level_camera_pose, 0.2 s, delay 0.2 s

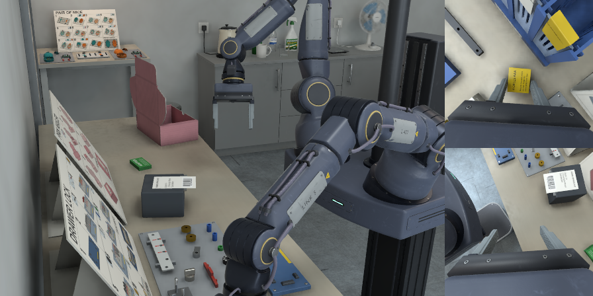R 36 478 1448, 1 89 -46, -100 0 -1, 90. L 24 641 651, -11 97 -23, -90 0 44, 50. Base. Camera 659, 0 35 93, 100 -1 0
R509619612501589454400500499090 L506660413489597477410500544050 B500500500

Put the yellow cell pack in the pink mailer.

L506658413489597477410500544033
